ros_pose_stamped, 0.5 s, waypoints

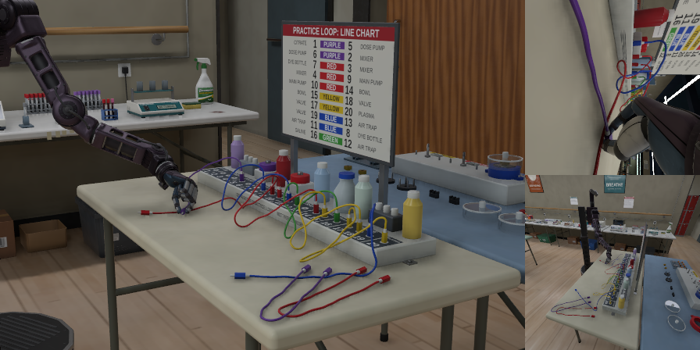R 140 -672 11, -63 -36 -68, 39 -91 13, 2, tips 11 27 104, 14 47 105, 6 37 54, -8 34 49, -18 33 44. Base. Camera -1325 -1784 526, 84 50 -22, 51 -86 0
pose: {position: {x: 0.1404, y: -0.6716, z: 0.0107}, orientation: {x: 0.904, y: 0.158, z: -0.374, w: 0.135}}
gripper: {position: 0.0020}
thumb: {thumb_x: 0.0108, thumb_y: 0.0274, thumb_z: 0.1040}
index: {index_x: 0.0136, index_y: 0.0473, index_z: 0.1052}
middle: {middle_x: 0.0058, middle_y: 0.0369, middle_z: 0.0543}
ring: {ring_x: -0.0079, ring_y: 0.0340, ring_z: 0.0489}
little: {little_x: -0.0177, little_y: 0.0332, little_z: 0.0441}
base: {forward: 0.0000, left: 0.0000, turn_left: 0.000}

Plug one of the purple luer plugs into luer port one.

pose: {position: {x: 0.1751, y: -0.6573, z: 0.0824}, orientation: {x: 0.909, y: 0.134, z: -0.339, w: 0.200}}
gripper: {position: 0.0002}
thumb: {thumb_x: 0.0133, thumb_y: 0.0368, thumb_z: 0.1015}
index: {index_x: 0.0155, index_y: 0.0382, index_z: 0.1017}
middle: {middle_x: 0.0058, middle_y: 0.0379, middle_z: 0.0532}
ring: {ring_x: -0.0084, ring_y: 0.0349, ring_z: 0.0480}
little: {little_x: -0.0179, little_y: 0.0349, little_z: 0.0430}
base: {forward: -0.0001, left: -0.0001, turn_left: 0.000}
